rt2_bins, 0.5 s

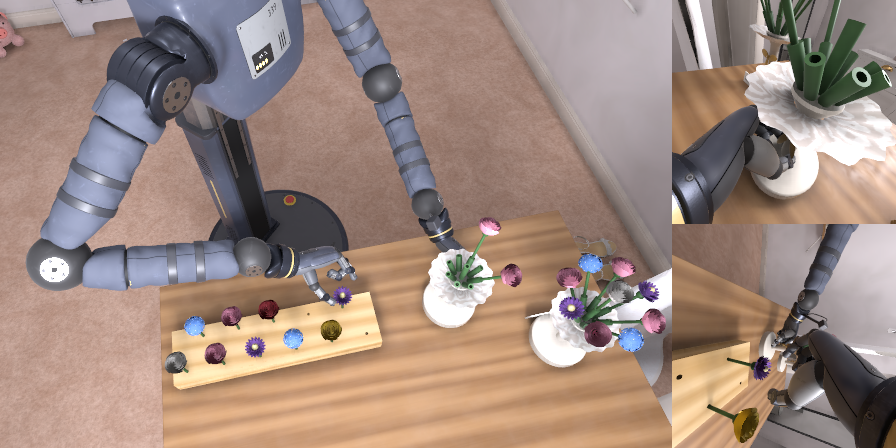R 429 -222 160, 72 -7 -69, 9 100 0, 37, tips 15 11 124, 15 83 125, 7 43 74, -10 40 66, -21 39 60. L 632 -57 42, 23 -73 -64, -95 -31 0, 9, tips 14 -28 124, 16 -60 125, 7 -46 62, -10 -43 56, -22 -42 51. Base. Camera 641 -549 1095, -28 42 -86, 84 55 -1

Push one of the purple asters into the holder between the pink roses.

0 128 128 101 128 128 126 188 128 134 128 127 120 128 128 128 128 128 128 128 128 128 128 128 128 128 128 128 128 255 129 128 128 128 128 128 128 128 128 128 128 128 128 128 128 128 128 128
